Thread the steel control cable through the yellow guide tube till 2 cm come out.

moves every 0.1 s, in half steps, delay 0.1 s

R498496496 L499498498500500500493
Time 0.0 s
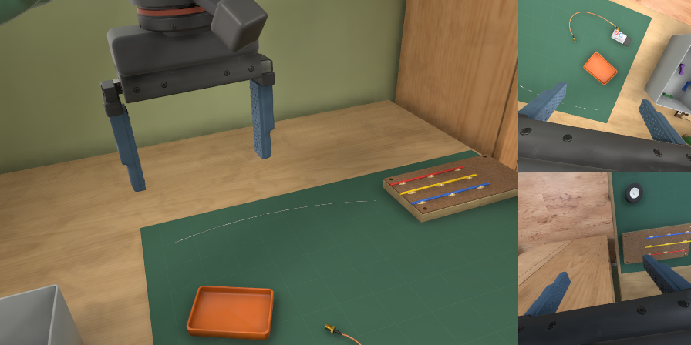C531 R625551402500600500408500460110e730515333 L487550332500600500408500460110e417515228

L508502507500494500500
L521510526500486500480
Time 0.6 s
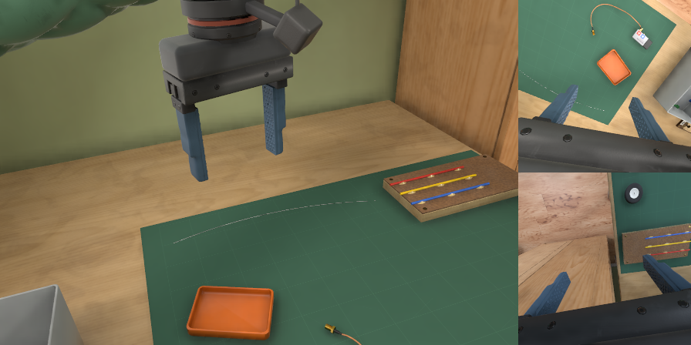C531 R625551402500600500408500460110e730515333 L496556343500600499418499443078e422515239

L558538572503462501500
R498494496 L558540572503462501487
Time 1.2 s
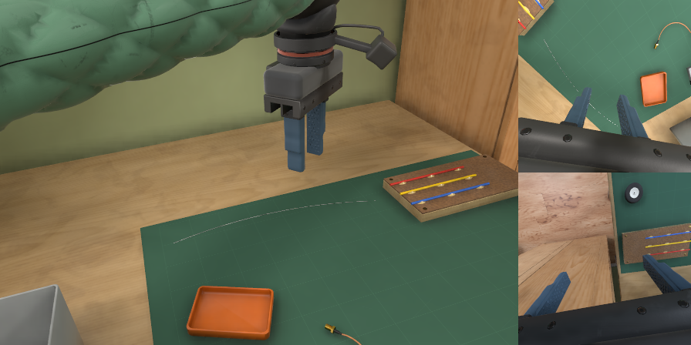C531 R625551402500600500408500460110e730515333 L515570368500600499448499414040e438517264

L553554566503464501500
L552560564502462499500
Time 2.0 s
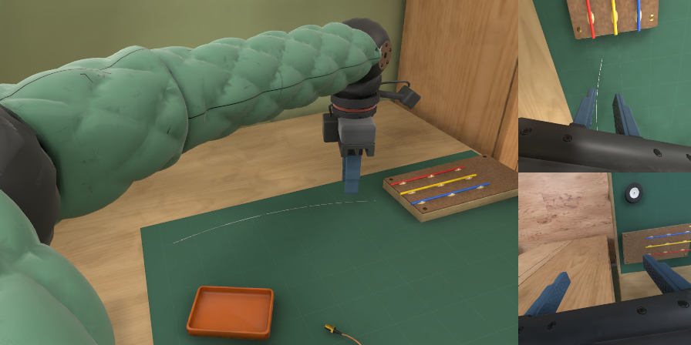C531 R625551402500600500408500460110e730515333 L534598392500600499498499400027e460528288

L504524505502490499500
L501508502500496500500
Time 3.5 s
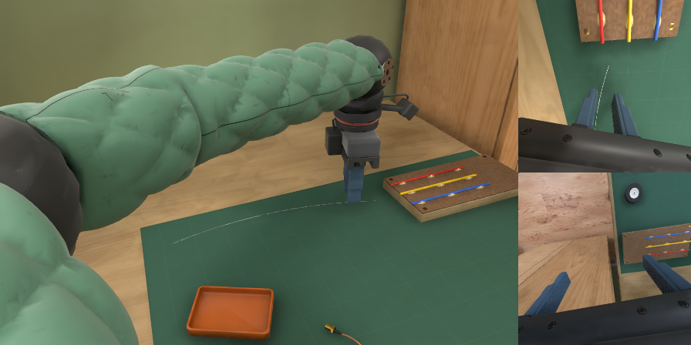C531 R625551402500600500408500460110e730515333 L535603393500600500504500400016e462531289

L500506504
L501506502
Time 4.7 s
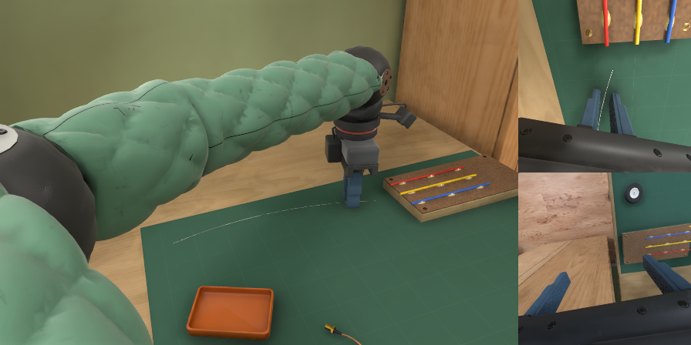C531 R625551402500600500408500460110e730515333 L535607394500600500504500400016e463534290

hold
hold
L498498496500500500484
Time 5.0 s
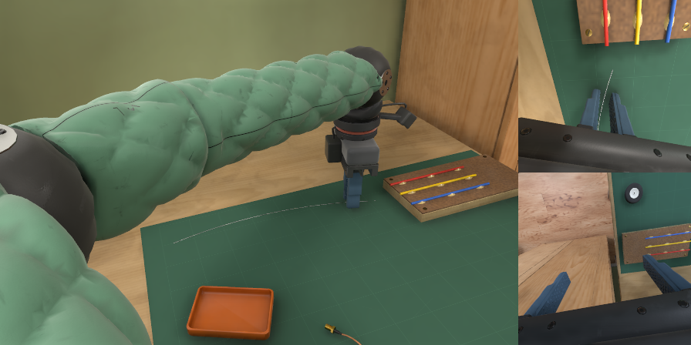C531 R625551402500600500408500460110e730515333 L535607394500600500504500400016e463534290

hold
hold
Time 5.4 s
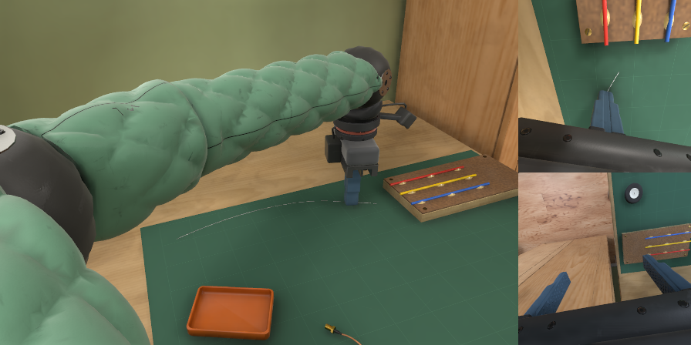C531 R625551402500600500408500460110e730515333 L535607394500600500504500400000e463534290

hold
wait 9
L503490492500492500500
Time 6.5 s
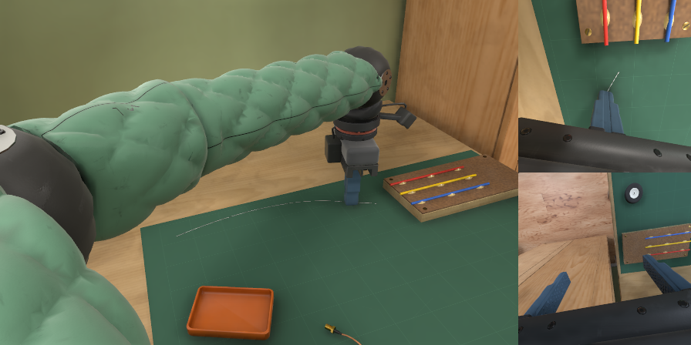C531 R625551402500600500408500460110e730515333 L535607394500600500504500400000e463534290

L508480485500484500500
L516474477502476499500
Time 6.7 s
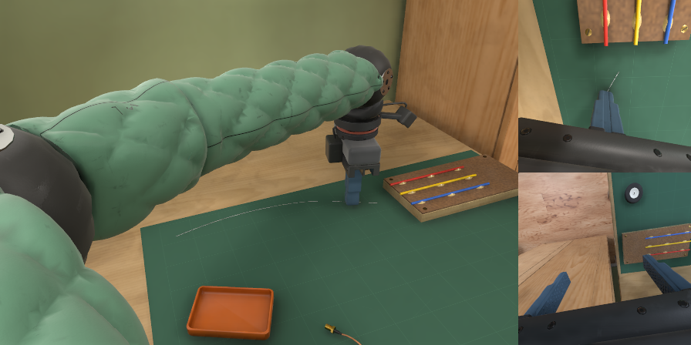C531 R625551402500600500408500460110e730515333 L536606393500600500508500400000e463534290

L522474472500472500500
L525480473500474500500
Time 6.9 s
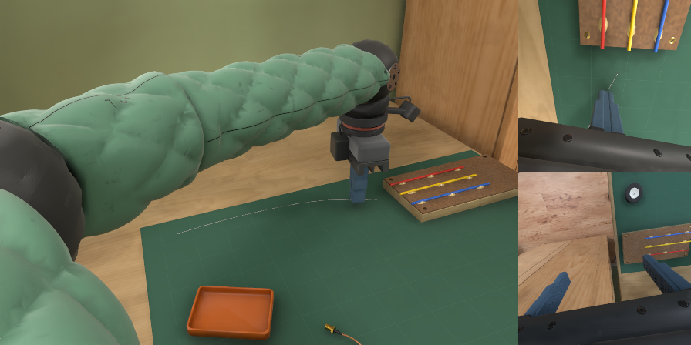C531 R625551402500600500408500460110e730515333 L538603391500600500517500402000e462532290

L524488480500480500500
L516494486500486500500
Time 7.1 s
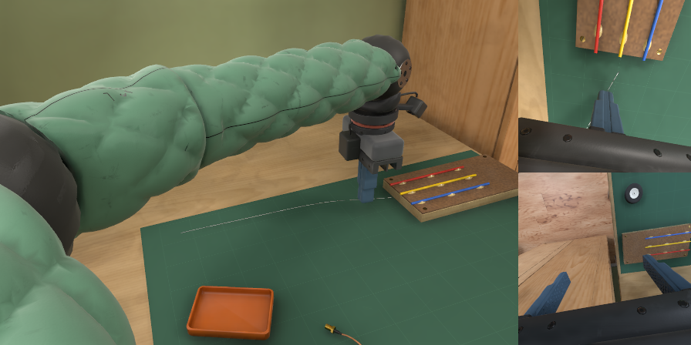C531 R625551402500600500408500460110e730515333 L540602388500600500526500403000e462531289

L509496491500490500500
L504496494e510504507
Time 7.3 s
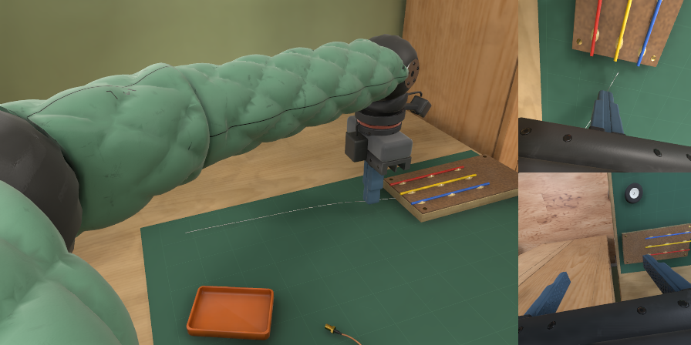C531 R625551402500600500408500460110e730515333 L542602387500600500531500405000e462531289

Le510504507
hold
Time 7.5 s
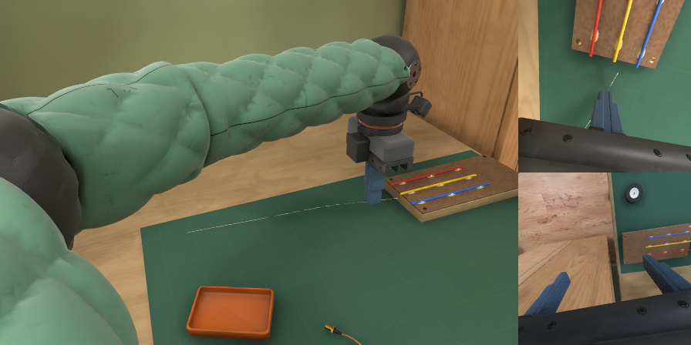C531 R625551402500600500408500460110e730515333 L542602387500600500532500405000e462530289

hold
L499498498
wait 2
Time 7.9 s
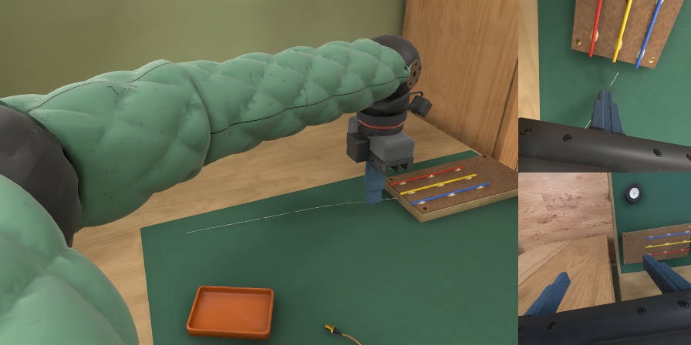C531 R625551402500600500408500460110e730515333 L542602387500600500532500405000e462530289

L501498497
hold
hold
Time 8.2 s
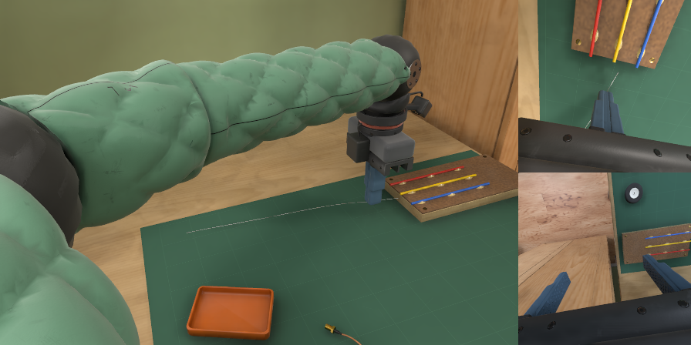C531 R625551402500600500408500460110e730515333 L542602387500600500532500405000e462530289

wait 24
L499496498500494500500
L499496498500488500500
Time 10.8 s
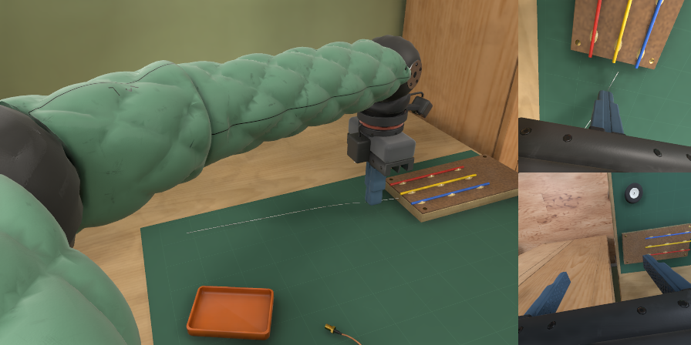C531 R625551402500600500408500460110e730515333 L543602387500600500532500405000e462530289

L499498498500482500500
L498498496500478500500
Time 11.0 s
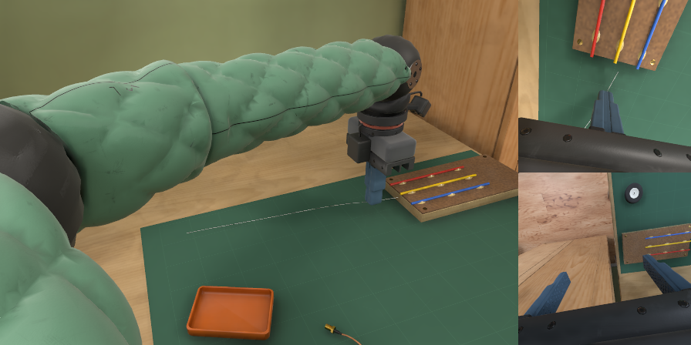C531 R625551402500600500408500460110e730515333 L543602387499600500536500407000e463530290

L500496496500478500500
L501496497502480499500
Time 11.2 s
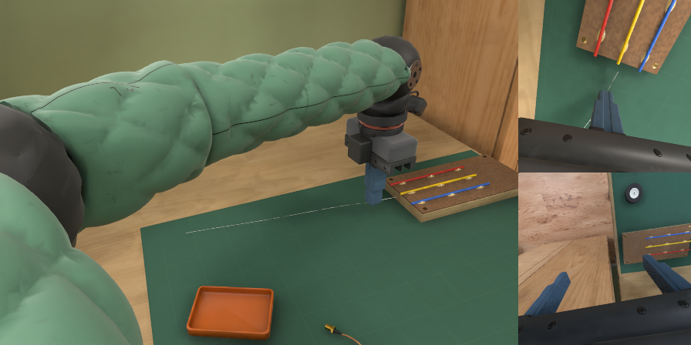C531 R625551402500600500408500460110e730515333 L543602387499600500543500410000e463530290

L501496497502486499500
L498496496500490500500
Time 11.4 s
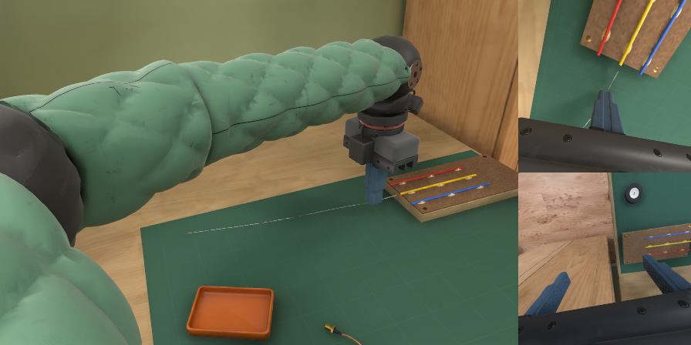C531 R625551402500600500408500460110e730515333 L543602387500600500550500413000e462530290

L499496498
hold
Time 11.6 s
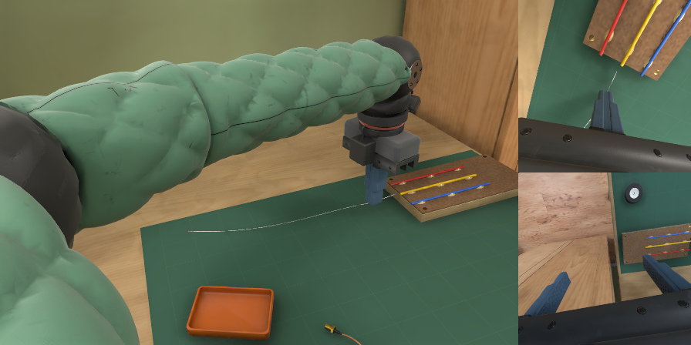C531 R625551402500600500408500460110e730515333 L543602387500600500553500415000e462530289

hold
hold
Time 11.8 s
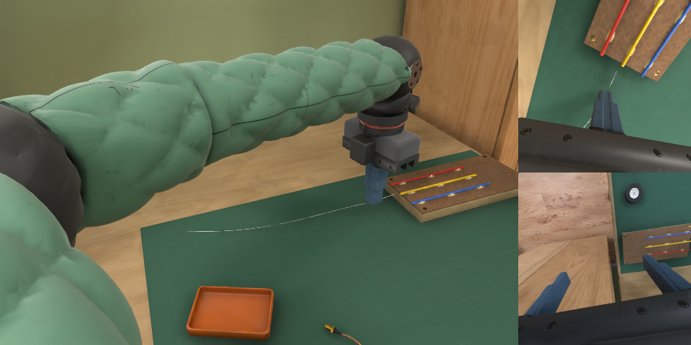C531 R625551402500600500408500460110e730515333 L543602387500600500553500415000e463530290

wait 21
L505498496e513504509
L510498493
hold
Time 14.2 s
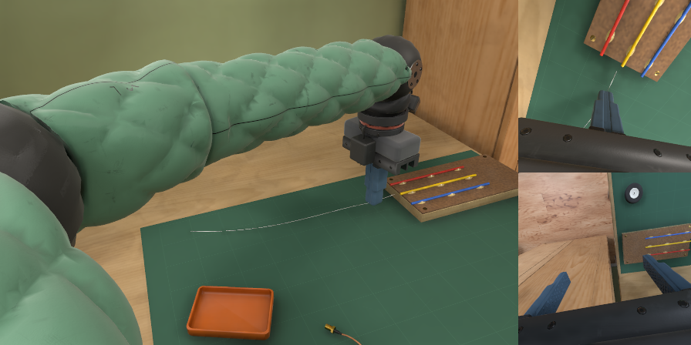C531 R625551402500600500408500460110e730515333 L543602387500600500553500415000e463530290

hold
hold
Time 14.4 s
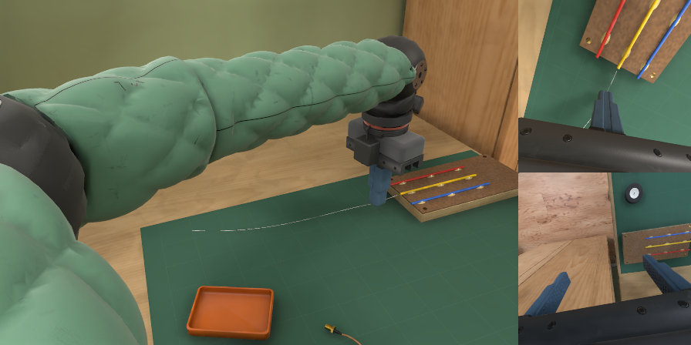C531 R625551402500600500408500460110e730515333 L544602386500600500553500415000e463529290

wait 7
L502496499
L504496500
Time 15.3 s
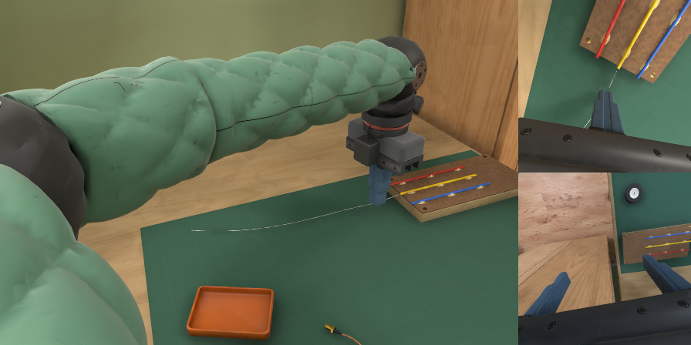C531 R625551402500600500408500460110e730515333 L544602386500600500553500415000e463529290

L509498500
L512498501
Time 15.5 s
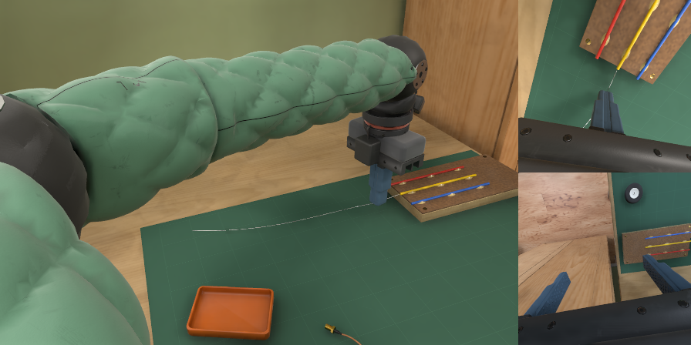C531 R625551402500600500408500460110e730515333 L545602387500600500553500415000e464529290

L509496500
hold
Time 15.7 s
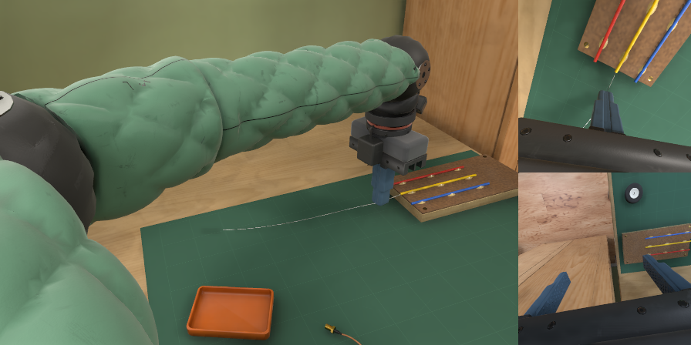C531 R625551402500600500408500460110e730515333 L546602387500600500553500415000e464529291

hold
hold
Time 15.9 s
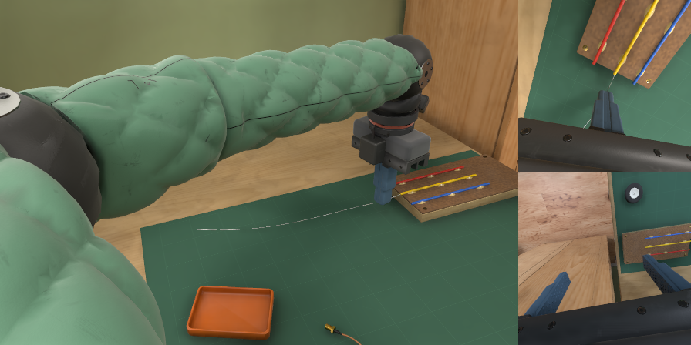C531 R625551402500600500408500460110e730515333 L546602387500600500553500415000e465529291

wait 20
L502498499
L510498502
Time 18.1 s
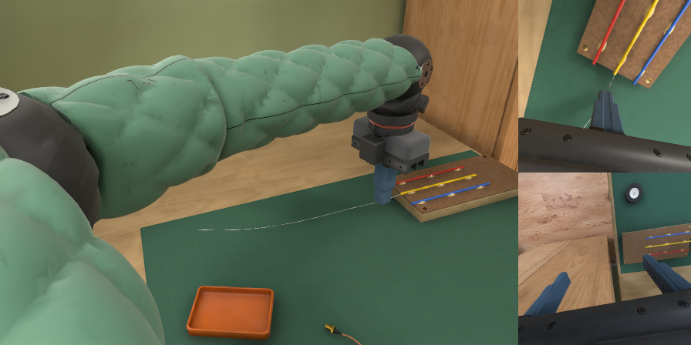C531 R625551402500600500408500460110e730515333 L546602387500600500553500415000e465529291

L520496506
L523496507
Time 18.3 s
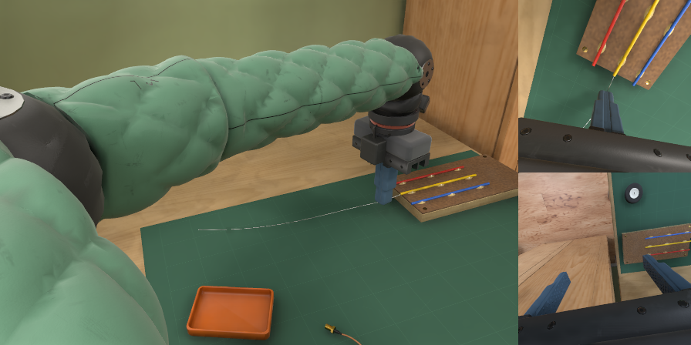C531 R625551402500600500408500460110e730515333 L547602387500600500553500415000e466530292

L519496507500500500516
L510498502
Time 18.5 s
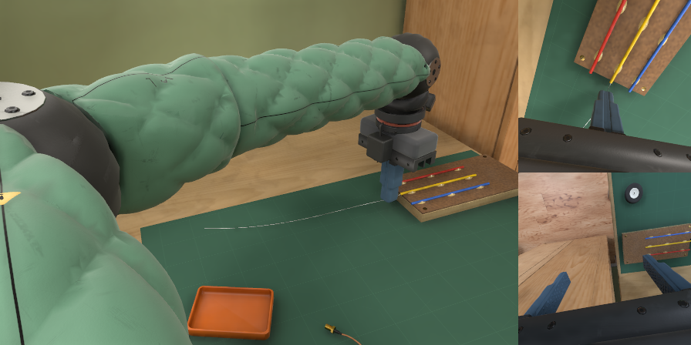C531 R625551402500600500408500460110e730515333 L550602389500600500553500415000e468530293

hold
L499496498
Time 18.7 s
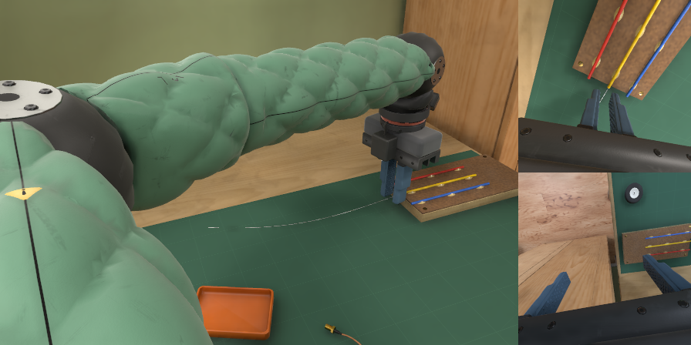C531 R625551402500600500408500460110e730515333 L551602389500600500553500415016e469530294

hold
hold
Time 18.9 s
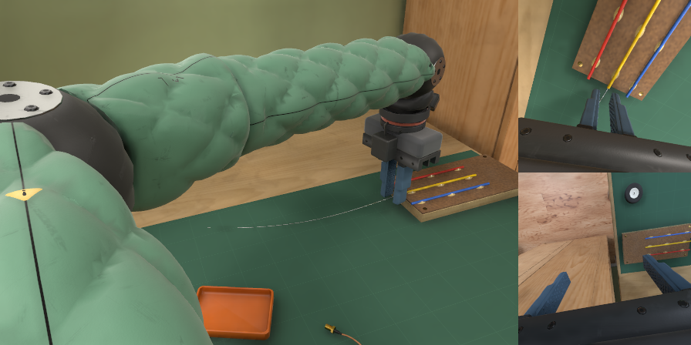C531 R625551402500600500408500460110e730515333 L551602389500600500553500415016e469530294

hold
L475498490500508500512
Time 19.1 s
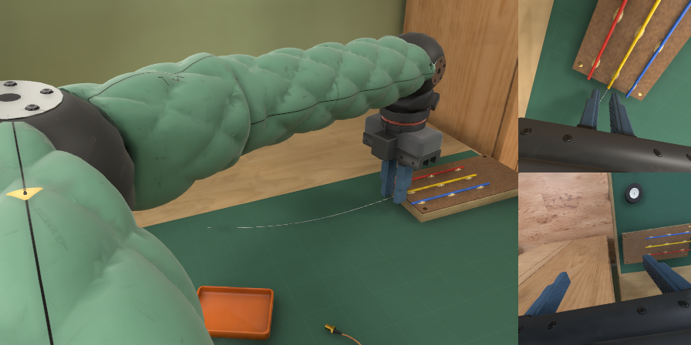C531 R625551402500600500408500460110e730515333 L551602389500600500553500415016e469530294

L447500481500516500517e468506480
L417504473502524499500e450510468
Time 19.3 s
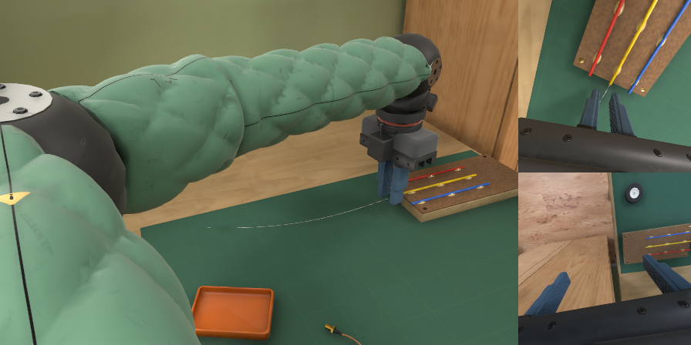C531 R626551402500600500408500460110e730515333 L548602388499600500550500413017e468530293

L401504472502530499513e442516461
L392506473500534500500e443518458
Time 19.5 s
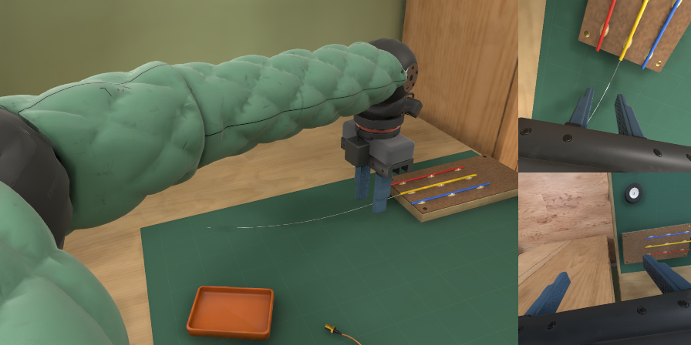C531 R625551402500600500408500460110e730515333 L539603385500600500542501409039e461530289

L390504477500534500500e444518456
L400504480500530500500e454518462
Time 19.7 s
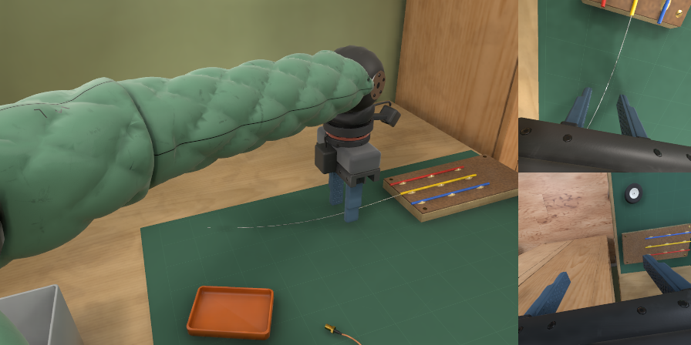C531 R625551402500600500408500460110e730515333 L530603384500600501533501405039e454531283

L416504486498524501500e467518471
L437500492498520501500e481514483
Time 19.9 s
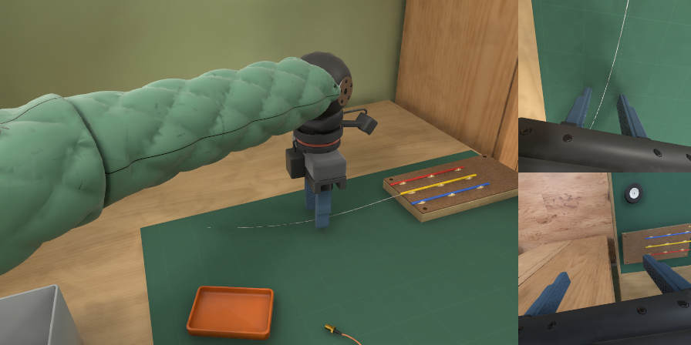C531 R625551402500600500408500460110e730515333 L517604381500600501519501402039e448532278

R501498497 L455500494500514500500e489514490
L478500495e501508502
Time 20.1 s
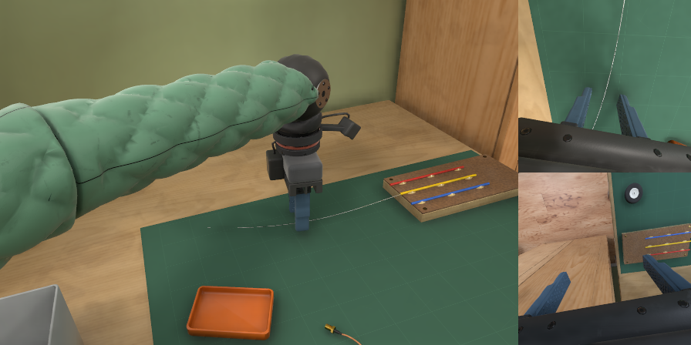C531 R625551402500600500408500460110e730515333 L512605381500600500514500401039e444532275

L491496495500502500500e505508506
hold
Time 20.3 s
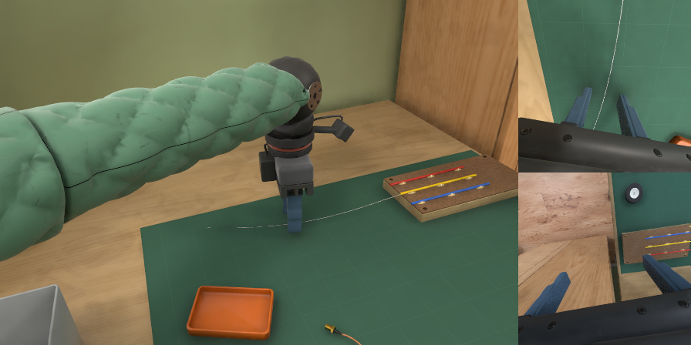C531 R626551402500600500408500460110e730515333 L509605381500600500511500401039e443532273

L499496498
R498496496 L499500498500500500486
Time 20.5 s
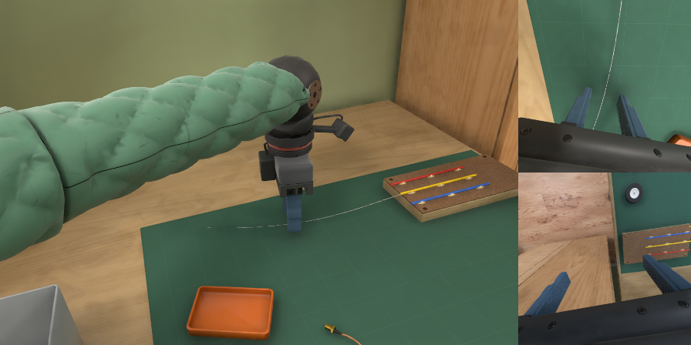C531 R626551402500600500408500460110e730515333 L509605380500600500511500401039e443532273

L499502498
L499504498500500500477
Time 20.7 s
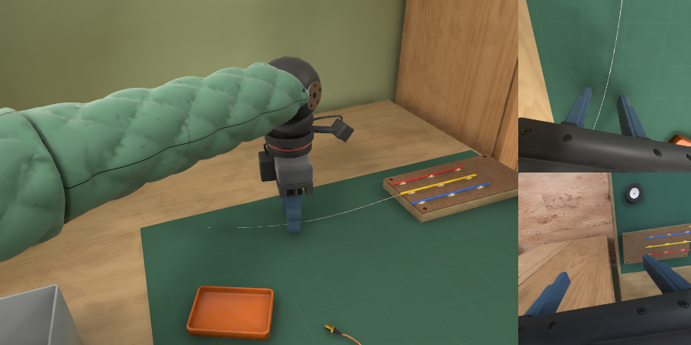C531 R625551402500600500408500460110e730515333 L509605381500600500511500401039e443532273

L499504498
L500504496
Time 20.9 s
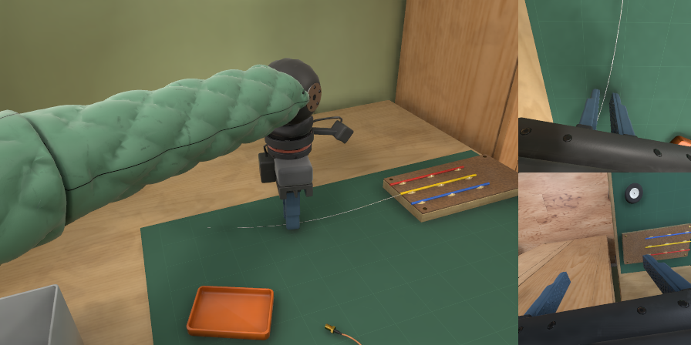C531 R625551402500600500408500460110e730515333 L509606381500600500511500401016e443533273

L500502496
L499500498
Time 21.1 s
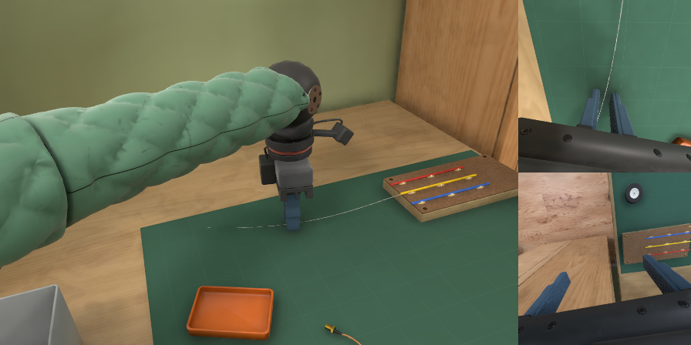C531 R626551402500600500408500460110e730515333 L509607380500600500511500401016e443533273

L499500498500500500484
hold
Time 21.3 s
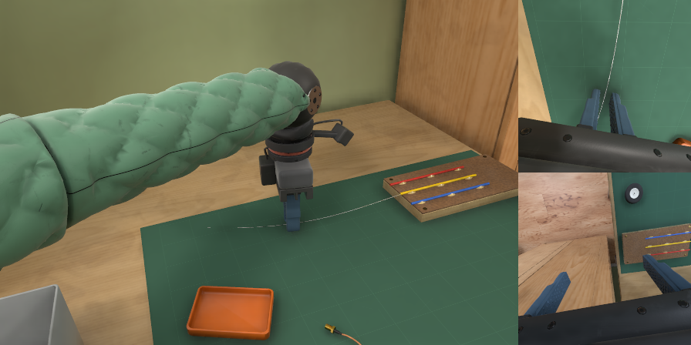C531 R626551402500600500408500460110e730515333 L509607381500600500511500401006e443533273

hold
hold
